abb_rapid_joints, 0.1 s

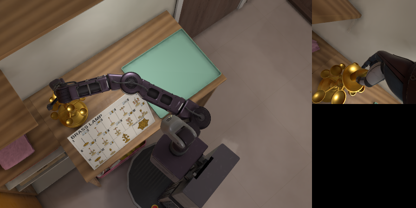R joints 102 -11 -99 48 71 -78 74, 617 132 337, 0 0 -100, 98 -19 0, 15, tips 13 20 104, 14 57 105, 5 36 56, -8 34 51, -18 34 46. Torso joints 679. Base. Camera 28 262 1688, 16 -27 -95, -75 -66 6
MoveAbsJ [102.1,-11.4,-98.5,48.5,71.0,-77.8,73.8], vmax, fine, tool0;
g_MoveTo 14.6;
Set_thumb [12.9,19.7,104.3];
Set_index [13.8,57.4,105.2];
Set_middle [5.2,36.4,55.6];
Set_ring [-8.1,33.8,50.8];
Set_little [-18.0,33.5,45.8];
Set_torso [678.8];
Set_base [0.0,0.0,0.0];

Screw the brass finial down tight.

MoveAbsJ [101.7,-4.1,-97.0,56.9,74.3,-67.3,56.3], vmax, fine, tool0;
g_MoveTo 18.2;
Set_thumb [13.1,17.5,104.3];
Set_index [13.6,60.8,105.3];
Set_middle [5.2,36.5,55.8];
Set_ring [-8.1,33.9,51.0];
Set_little [-17.8,33.5,45.9];
